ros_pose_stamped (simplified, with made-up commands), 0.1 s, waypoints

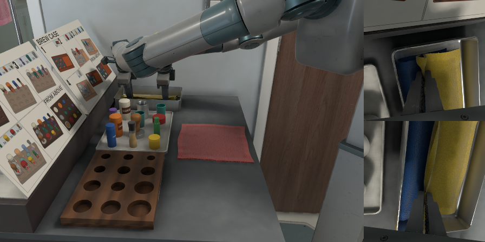R 685 147 36, 24 -23 -94, 69 -64 33, 5. L 794 264 37, 25 -23 -94, 69 -64 34, 5. Base. Camera -319 894 571, 68 -57 -46, -64 -77 1
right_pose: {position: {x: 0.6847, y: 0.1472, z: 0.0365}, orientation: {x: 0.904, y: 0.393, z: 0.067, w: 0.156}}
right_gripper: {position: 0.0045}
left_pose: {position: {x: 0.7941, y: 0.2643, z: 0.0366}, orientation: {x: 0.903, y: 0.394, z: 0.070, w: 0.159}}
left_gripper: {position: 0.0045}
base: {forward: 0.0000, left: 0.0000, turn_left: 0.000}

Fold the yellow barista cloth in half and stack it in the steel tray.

right_pose: {position: {x: 0.6996, y: 0.1330, z: 0.0324}, orientation: {x: 0.902, y: 0.397, z: 0.067, w: 0.158}}
right_gripper: {position: 0.0028}
left_pose: {position: {x: 0.8087, y: 0.2522, z: 0.0318}, orientation: {x: 0.903, y: 0.394, z: 0.070, w: 0.157}}
left_gripper: {position: 0.0019}
base: {forward: 0.0000, left: -0.0002, turn_left: -0.001}
